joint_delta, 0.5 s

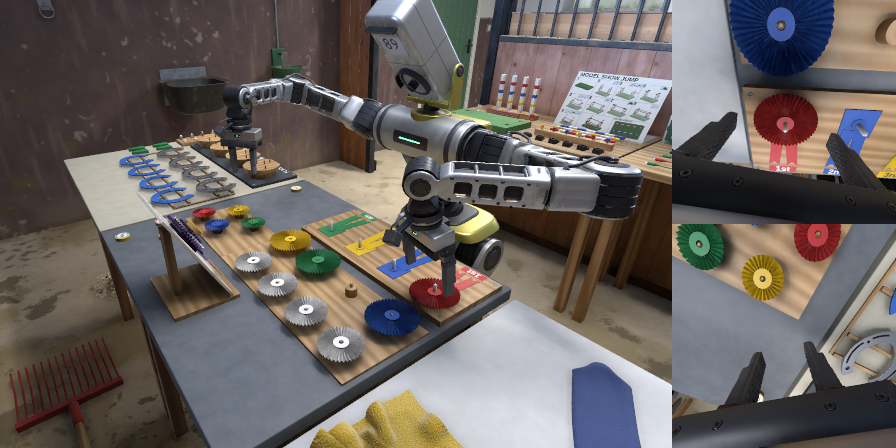R joints 131 72 -123 104 -77 93 -12, 400 -381 120, 0 0 -100, 64 -77 0, 48. L joints 109 67 -104 119 -74 98 -140, 335 284 81, -19 3 -98, -19 -98 1, 110. Torso joints 312. Base. Camera 893 721 537, -54 -71 -45, -80 60 0

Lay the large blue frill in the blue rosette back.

L490486512434468451682500 B500500500
